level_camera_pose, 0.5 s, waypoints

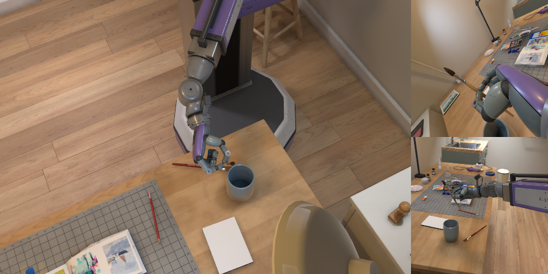R 8 1100 550, 79 35 -51, -58 14 -80, 0, tips 18 39 104, 20 54 103, 7 33 70, -8 28 64, -17 31 57. Camera 1337, -4 86 51, 100 4 0
R502775387579535449442514420000t500500500i500500500m500500500r500500500l500500500

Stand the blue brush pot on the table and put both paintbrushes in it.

R509778396588498453453508412000t502518487i503485488m500500501r500500499l501500501
